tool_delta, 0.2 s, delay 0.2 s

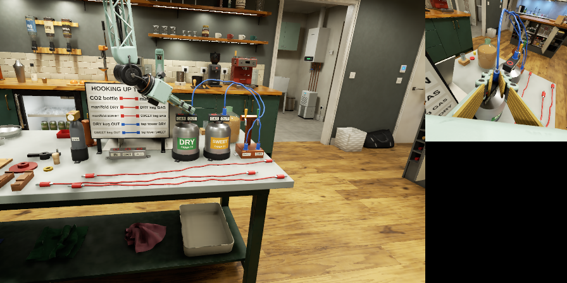R -104 248 1173, 66 50 57, 65 0 -76, 17. Camera 497, 2 33 94, 100 -5 0

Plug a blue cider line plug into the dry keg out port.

R500500499500497500513
